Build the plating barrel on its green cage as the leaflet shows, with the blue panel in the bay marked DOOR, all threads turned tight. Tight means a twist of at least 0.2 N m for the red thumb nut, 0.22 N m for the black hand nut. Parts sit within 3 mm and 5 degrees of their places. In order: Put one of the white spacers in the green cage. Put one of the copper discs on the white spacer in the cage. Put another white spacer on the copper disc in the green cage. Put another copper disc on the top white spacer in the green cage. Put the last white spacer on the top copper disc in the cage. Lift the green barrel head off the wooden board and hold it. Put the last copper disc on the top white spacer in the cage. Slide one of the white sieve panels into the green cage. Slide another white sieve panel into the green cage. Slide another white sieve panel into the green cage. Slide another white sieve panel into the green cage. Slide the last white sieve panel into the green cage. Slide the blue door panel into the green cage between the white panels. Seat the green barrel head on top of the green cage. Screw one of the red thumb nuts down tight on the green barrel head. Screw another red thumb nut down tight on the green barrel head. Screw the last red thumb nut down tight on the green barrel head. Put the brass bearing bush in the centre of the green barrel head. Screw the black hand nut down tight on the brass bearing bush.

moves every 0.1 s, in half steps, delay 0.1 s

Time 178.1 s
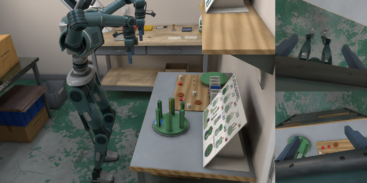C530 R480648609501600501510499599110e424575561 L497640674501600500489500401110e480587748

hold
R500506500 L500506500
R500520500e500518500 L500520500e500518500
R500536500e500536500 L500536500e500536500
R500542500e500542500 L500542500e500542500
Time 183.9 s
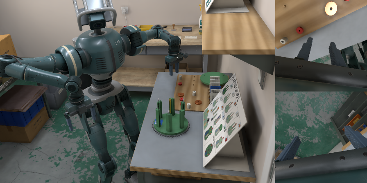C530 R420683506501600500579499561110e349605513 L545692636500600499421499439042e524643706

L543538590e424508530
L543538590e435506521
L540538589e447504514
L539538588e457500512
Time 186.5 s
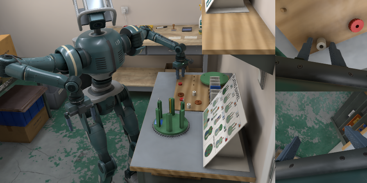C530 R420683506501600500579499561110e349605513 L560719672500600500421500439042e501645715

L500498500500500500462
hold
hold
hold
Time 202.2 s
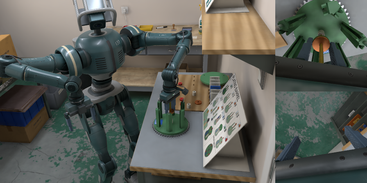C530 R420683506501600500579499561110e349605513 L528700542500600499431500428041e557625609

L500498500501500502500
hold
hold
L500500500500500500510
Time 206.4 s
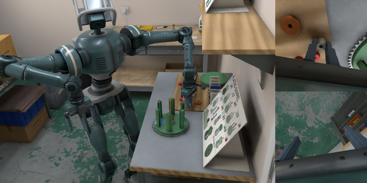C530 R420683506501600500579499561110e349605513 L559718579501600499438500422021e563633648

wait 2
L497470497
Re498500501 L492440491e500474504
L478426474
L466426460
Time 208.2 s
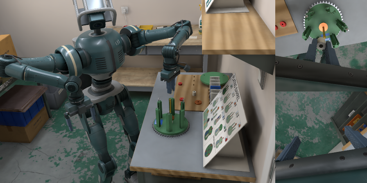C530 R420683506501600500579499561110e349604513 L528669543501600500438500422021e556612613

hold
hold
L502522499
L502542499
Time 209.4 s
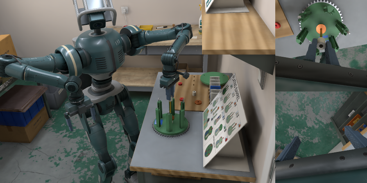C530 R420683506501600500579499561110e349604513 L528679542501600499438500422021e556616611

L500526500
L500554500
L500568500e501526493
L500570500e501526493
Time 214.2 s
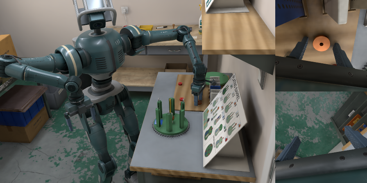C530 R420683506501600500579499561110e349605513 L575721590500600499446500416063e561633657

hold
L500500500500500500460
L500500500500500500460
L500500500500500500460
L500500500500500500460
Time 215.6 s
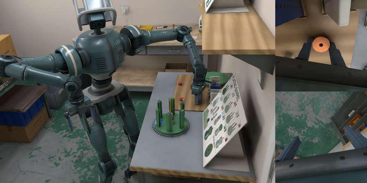C530 R420683506501600500579499561110e349605513 L575721590501600499446500416041e561634657

L486440487
Re500502500 L469430468e502476490
L451434451
L442438440
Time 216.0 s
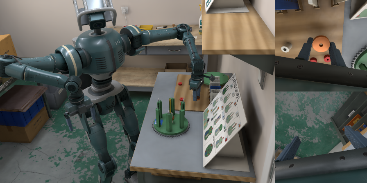C530 R420683506501600500579499561110e349605513 L570709585501600499446500416041e561630657

L438440437
L436440436
L436442436e502474434
L436442436e499470431
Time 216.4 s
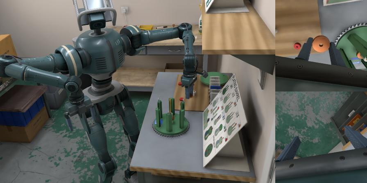C530 R420683506501600500579499561110e349605513 L556696571501600499446500416041e563626646

L438440435e495468432
L438440437e491466432
L438440437
L436440436
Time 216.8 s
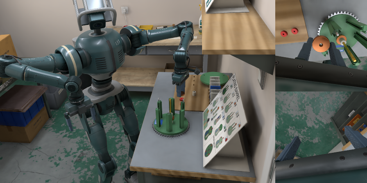C530 R420683506501600500579499561110e349605513 L543682557501600499446500416041e562619631

L437442438
L446448445
L458460457
L476478475
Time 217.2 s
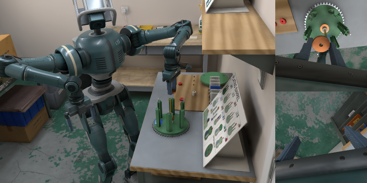C530 R420683506501600500579499561110e349605513 L529670543500600499446500416041e556612613

hold
hold
L501500502
L500504500
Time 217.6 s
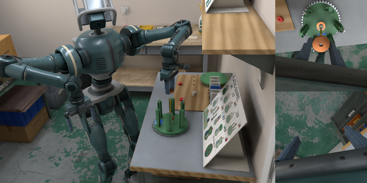C530 R420683506501600500579499561110e349605513 L528669542500600499446499416041e556612612

L500526500
L501548502e503516497
L501548502e503516497
L500536500e501512497
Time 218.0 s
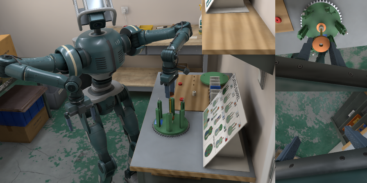C530 R420683506501600500579499561110e349605513 L528676542500600499446500416041e556614612

L498528501
L498518501
L500508500
hold
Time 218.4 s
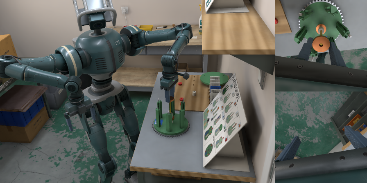C530 R420683506501600500579499561110e349605513 L528681542500600499446499416041e556616611

L500500500
hold
L500504500
L500524500
L500544500
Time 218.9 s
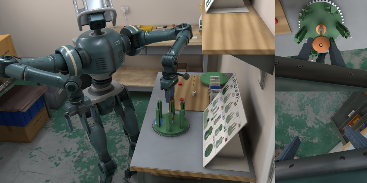C530 R420683506501600500579499561110e349605513 L528682542500600499446499416041e556617611

L500556500
L500560500
L500558500
L498550501
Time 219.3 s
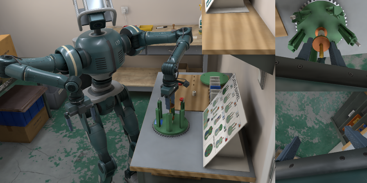C530 R420683506501600500579499561110e349605513 L528693542500600499446500416041e557623610

L498528501e497506493
Le498498496
hold
hold
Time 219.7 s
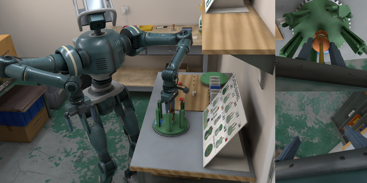C530 R420683506501600500579499561110e349605513 L528700542501600499446500416041e557625609

L500500500501500502510
hold
hold
hold
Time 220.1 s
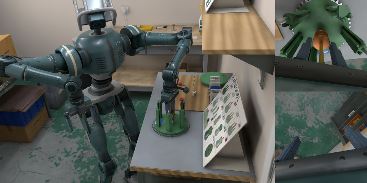C530 R420683506501600500579499561110e349605513 L528700542500600499446499416050e557626609

L500496500
L500470500
L500438500
L501414502
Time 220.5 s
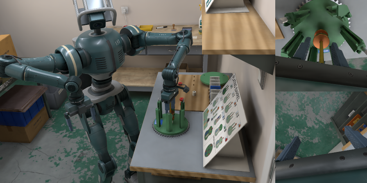C530 R420683506501600500579499561110e349605513 L528698542500600499446499416051e557624609

L506408508500500500491e500452520
L522420532
L538440558502502499500
L547456574
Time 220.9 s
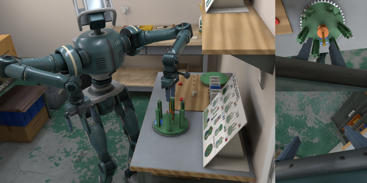C530 R420683506501600500579499561110e349605513 L530679545500600499446499416042e558616615

L551468578500502500500
L552482582500502500500
L553498584502502499500
L555520583502504499500e502518592
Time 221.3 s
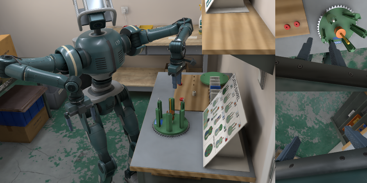C530 R420683506501600500579499561110e349605513 L541671562500600499444499417042e562615635

L550536577
L548546573500502500500
L546554572
L545560570502502499500
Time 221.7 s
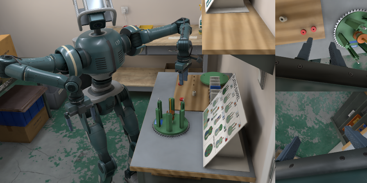C530 R420683506501600500579499561110e349605513 L552678580500600499442499418042e561621655

L544558568502504499500
L545558570
L544558568500502500500
L545558570500502500500
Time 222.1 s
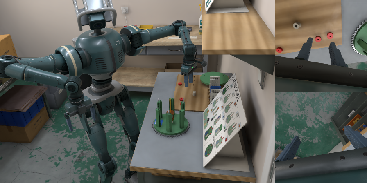C530 R420683506501600500579499561110e349605513 L562691595500600500441500419042e557628670

L544556568500502500500
L538548558
L530538546
L515522526
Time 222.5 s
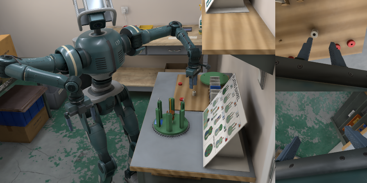C530 R420683506501600500579499561110e349605513 L572704610500600499440499420042e552632681

hold
hold
hold
L500500500500502500500
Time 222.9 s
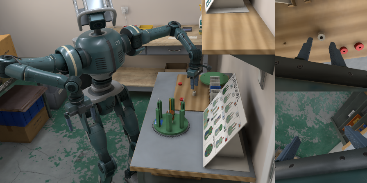C530 R420683506501600500579499561110e349605513 L573706613500600499440500420042e550632683

L500504500
L502526499
L501548497
L499552498
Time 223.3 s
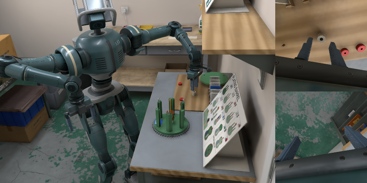C530 R420683506501600500579499561110e349605513 L574710613500600499439500421042e551632682

L498546501
L500526500
L500508500
hold
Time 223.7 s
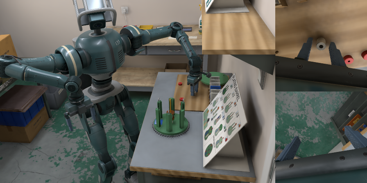C530 R420683506501600500579499561110e349605513 L574718613500600499439500421042e553633679

L500500500500500500460
L500500500500500500460
L500500500500500500461
hold
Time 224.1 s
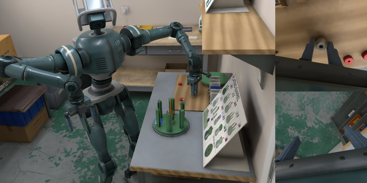C530 R420683506501600500579499561110e349605513 L574718613500600499439500421026e553633679

hold
hold
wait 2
L498472494
L492446486
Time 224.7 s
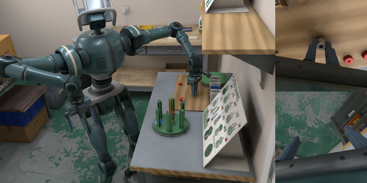C530 R420683506501600500579499561110e349605513 L573718613500600500439500421021e553633679

L477442466
L463448444e518488471
Re502498499 L458454431e525482452
L456458427e526480443
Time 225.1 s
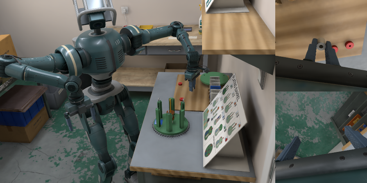C530 R420683506501600500579499561110e349605513 L566704602500600499439500421021e555630674

L454458428
L452456427500500500500
L451456425
L453458426
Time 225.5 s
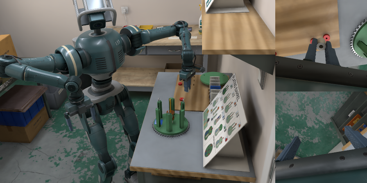C530 R420683506501600500579499561110e349605513 L557696588501600500439500421021e560627663

L453456426
L452456427e508470421
L451456425e503468420
L453458426e497474416
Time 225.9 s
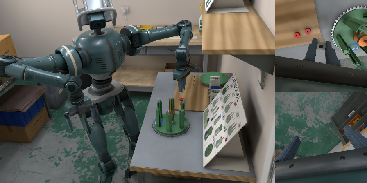C530 R420683506501600500579499561110e349605513 L546686571500600500439500421021e562622646

L453458426e492472421
L453456426
L451456425
L454458428
